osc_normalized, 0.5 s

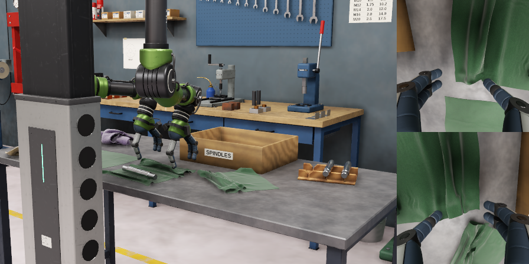R 336 -106 51, 17 -1 -99, 98 -8 17, 76, tips 0 -47 146, 12 46 147, -12 46 146. L 363 88 51, 17 -1 -98, -98 8 -17, 76, tips 0 47 146, 12 -46 147, -12 -46 147. Base. Camera -1028 -1197 458, 79 59 -17, 60 -80 0

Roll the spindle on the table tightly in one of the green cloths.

[-0.070, 0.008, 0.005, 0.000, 0.000, 0.000, 0.15, 0.000, 0.067, 0.002, 0.000, -0.083, 0.000, 0.000, -0.083, 0.000, -0.077, 0.006, 0.009, 0.000, 0.000, 0.000, 0.15, 0.000, -0.071, 0.001, 0.000, 0.083, 0.001, 0.000, 0.080, 0.000, 0.000, 0.000, 0.000]
